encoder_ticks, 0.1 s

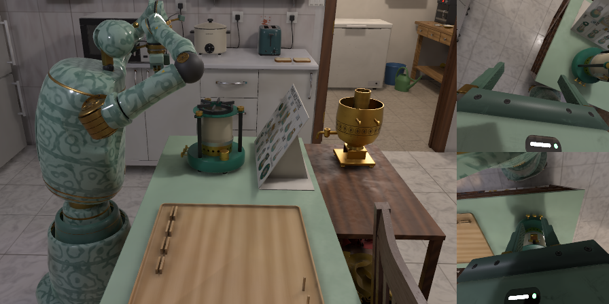R joints 133 6 -65 109 -104 132 69, 311 16 303, 0 0 -100, 6 100 0, 35. L joints 162 74 -95 121 162 -136 100, 415 342 346, 42 0 -91, -1 -100 0, 110. Torso joints 178. Base. Camera 272 -1500 705, 18 90 -41, 98 -19 1
3556,2112,1305,3287,864,3546,2832,35,3896,2889,971,3426,3888,504,3188,110,178,0,0,2048

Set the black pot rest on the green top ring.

done
